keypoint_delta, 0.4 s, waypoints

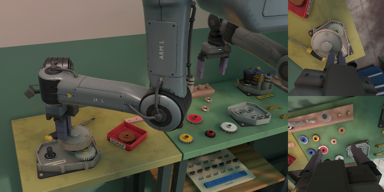R 293 526 1129, 0 100 0, 91 0 41, 94. L -207 579 767, 0 100 1, -27 1 -96, 14. Base. Camera 682, 3 50 87, 100 -5 0

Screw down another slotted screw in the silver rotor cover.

R500500499 L500501499523500502476500498 B500500500
